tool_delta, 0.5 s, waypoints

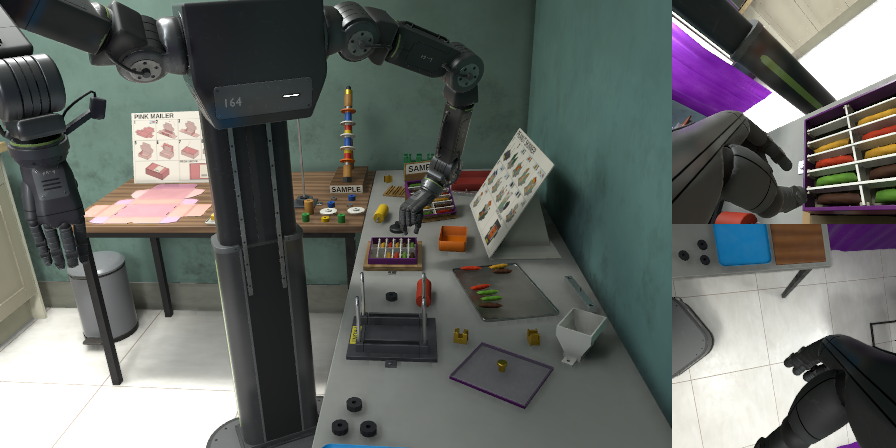R -377 270 711, -37 71 60, 37 71 -60, 81, tips 13 -10 103, 18 89 104, 3 90 105, -11 90 102, -24 88 86. L 172 617 1448, -5 99 -12, 92 9 37, 10, tips 13 -24 105, 13 -55 106, 5 -37 62, -8 -34 55, -18 -33 50. Base. Camera 716, -2 37 93, 100 6 0

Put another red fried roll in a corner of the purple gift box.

R500500500 L405548505502510432499t500501500i500500500m500500500r500500500l500500500
